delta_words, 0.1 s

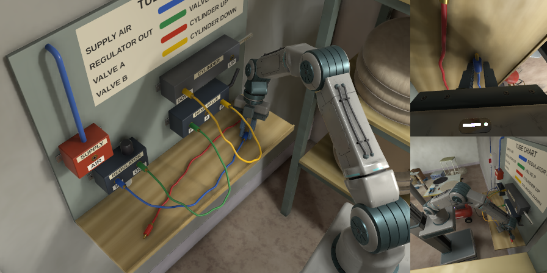R 127 1159 1034, -15 92 -35, 92 0 -39, 18. Base. Camera 1179, -1 75 66, 100 1 0

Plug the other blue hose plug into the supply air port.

R right 10 down 1 near 8 tipaway 6 ccw 6 tipright 3 B500500500
